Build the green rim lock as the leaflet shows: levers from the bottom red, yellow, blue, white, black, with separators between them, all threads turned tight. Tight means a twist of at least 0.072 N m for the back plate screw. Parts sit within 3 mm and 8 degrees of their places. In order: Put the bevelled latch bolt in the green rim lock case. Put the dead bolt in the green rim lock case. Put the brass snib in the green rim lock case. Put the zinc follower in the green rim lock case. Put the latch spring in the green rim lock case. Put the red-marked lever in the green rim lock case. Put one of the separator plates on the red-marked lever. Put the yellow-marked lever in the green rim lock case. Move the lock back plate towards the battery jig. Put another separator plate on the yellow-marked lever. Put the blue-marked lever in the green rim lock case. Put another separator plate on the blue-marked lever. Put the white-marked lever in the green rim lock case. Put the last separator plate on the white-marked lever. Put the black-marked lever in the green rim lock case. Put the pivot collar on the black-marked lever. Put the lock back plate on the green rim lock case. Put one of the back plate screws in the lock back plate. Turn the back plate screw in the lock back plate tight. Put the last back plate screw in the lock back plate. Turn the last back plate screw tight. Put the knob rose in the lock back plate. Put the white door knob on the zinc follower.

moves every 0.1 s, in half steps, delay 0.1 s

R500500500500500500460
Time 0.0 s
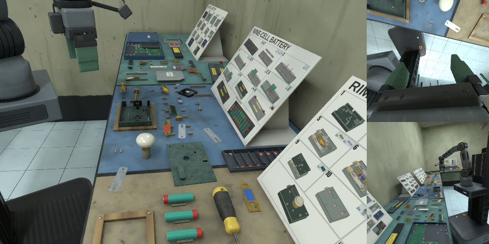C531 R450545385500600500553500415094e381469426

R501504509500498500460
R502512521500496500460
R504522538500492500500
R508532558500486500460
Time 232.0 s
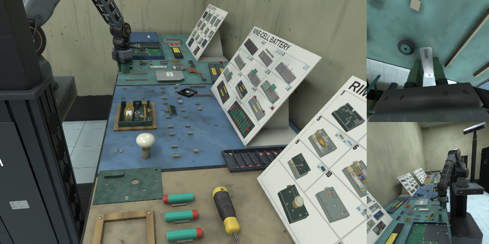C531 R432606543500600500570500428025e407493493

R498504501500464500500
R498504501500464500500
R498504501500464500500
R498504501500464500500
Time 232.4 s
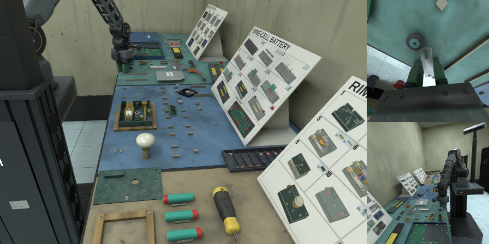C531 R432606543500600500587500450025e407493493

R497504499500464500500
R497504499500464500500
R498504501500464500500
R498504501500464500500
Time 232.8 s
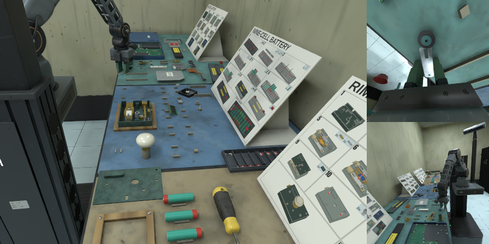C531 R432606543500600500597500476025e406493493

R497504499500464500500
R497504499500464500500
R498504501500464500500
R498504501500464500500
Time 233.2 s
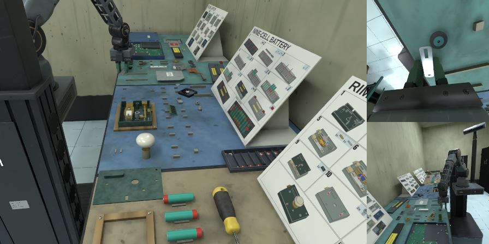C531 R431606543500600500600500504025e406493493

R497504499500472500500
hold
hold
hold
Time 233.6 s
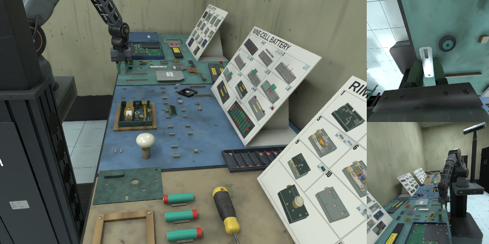C531 R431606543500600500597500523025e406493493

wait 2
R500494500
R500486500501500502475
R496486505506502505500
R494494509508504509500
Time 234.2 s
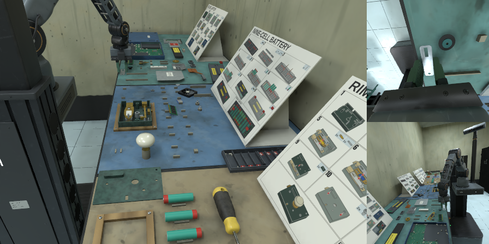C531 R431605543499600501597501523025e406492493

R493500512511504512500
R495500513512504511500
R495500511512504511500
R492500510511504512500
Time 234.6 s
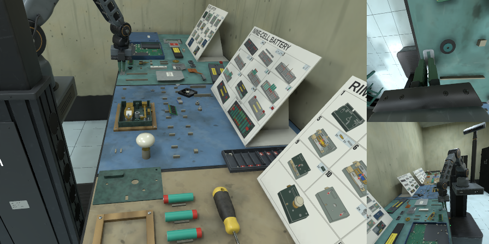C531 R429604546491599509598507521002e407492492

R493500512511504512500
R495500511512504511500
R497504507
R498508501
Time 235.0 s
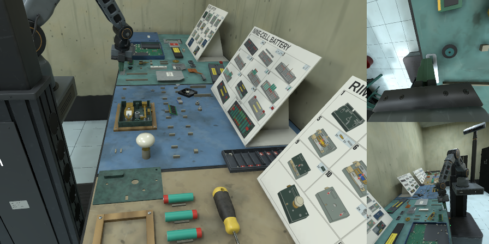C531 R428604548483597518597514519000e409492491

hold
hold
hold
R502504484
R505506468
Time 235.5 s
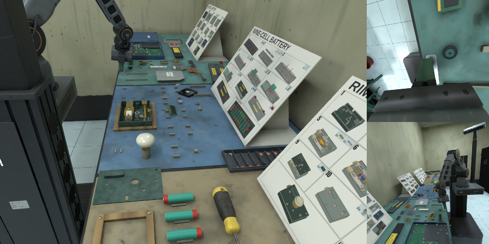C531 R428605548483597518597513519000e409493491

R508506451
R508506441
R509506438
R509506438
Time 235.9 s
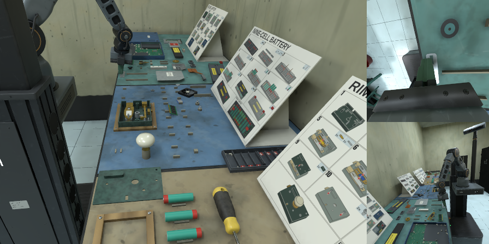C531 R430605537483597519597513519000e410489487

R508506437
R509506438
R509506438
R509506438
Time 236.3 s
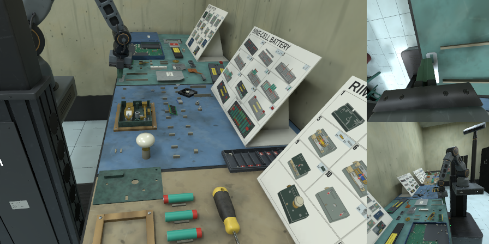C531 R432605524483597519597513519000e411486481

R509506438
R509506438
R510506440
R508506441
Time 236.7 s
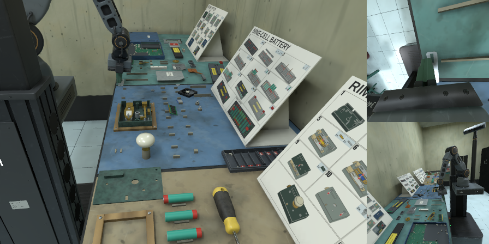C531 R434605511483597519597513519000e413483474

R507506454
R505506468
R503506483
hold
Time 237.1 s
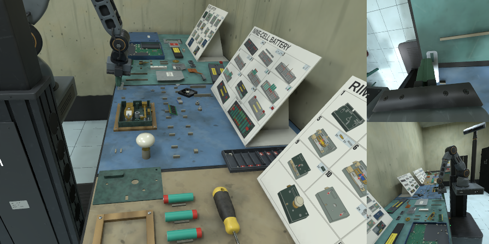C531 R436605502483597518597513519000e415481469

hold
hold
hold
R500494500
R501484502500500500528
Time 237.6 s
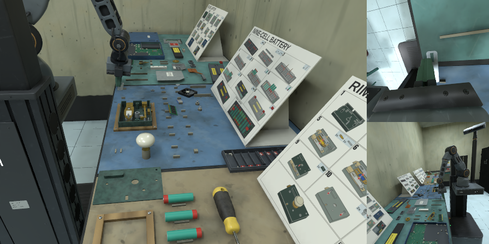C531 R436605501483597518597514519000e415481469

R502486506502502496500
R504496509504502495500
R505502511504502492500
R505502511506502491500
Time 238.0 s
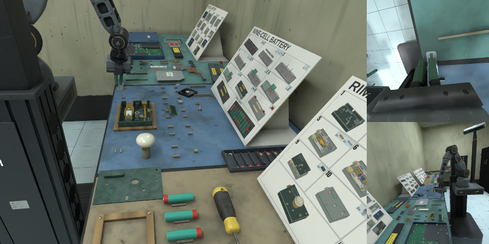C531 R436603502486597520598510518012e413480468

R504502509506502491500
R506502508504502492500
R505502511504502492500
R504504509504502492500
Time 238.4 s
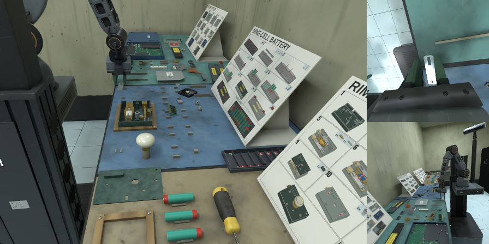C531 R437604504493597524599503517028e412480468

R503512505
R501516502
R500512500
hold
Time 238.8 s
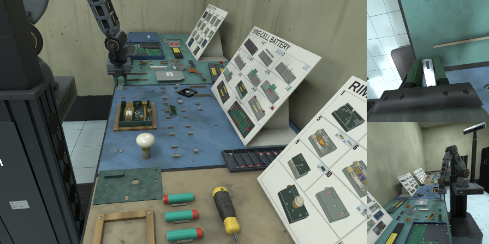C531 R438606505495597526599500516028e413481470

hold
R500506500500500500495
hold
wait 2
R500506500500500500495
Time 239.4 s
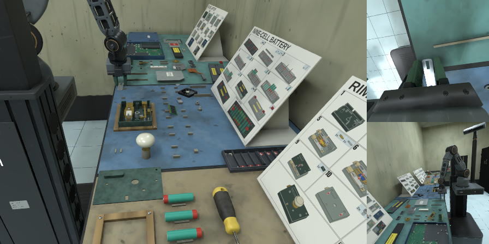C531 R438606505496597526599500516024e413481470

hold
R501506502500500500495
hold
R501506502500500500495
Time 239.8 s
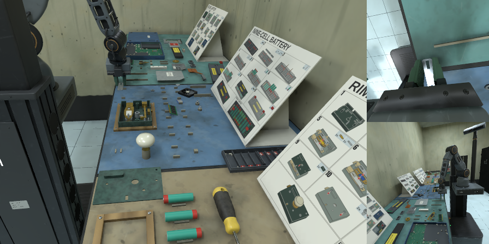C531 R437606505496597525599500516022e413481470

hold
hold
R501492502501500502490
R502476499
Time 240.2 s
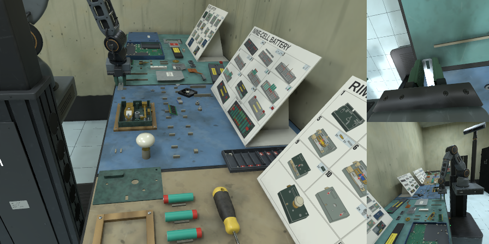C531 R437606505496597525599500516021e413481470

R508458490
R516450477
R533458449
R549472423
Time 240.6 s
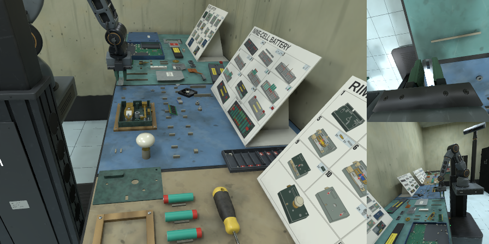C531 R439598503495596526599500516021e408476464

R559486412
R561496405
R555502400
R550502396
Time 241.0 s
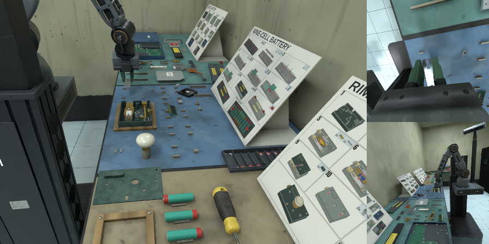C531 R451594484495596526599501516021e411475454

R541502393
R528502389
R517502387
R510502390
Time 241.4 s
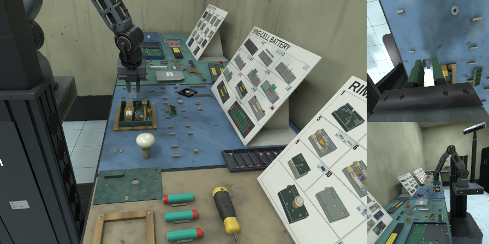C531 R460594461495596526599500516021e415476444

R506504402
R504508420
R504510446
R503510469
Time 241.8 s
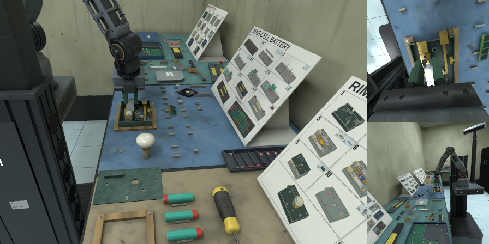C531 R462594439495596526599500516021e417477435

hold
R501502497
hold
hold
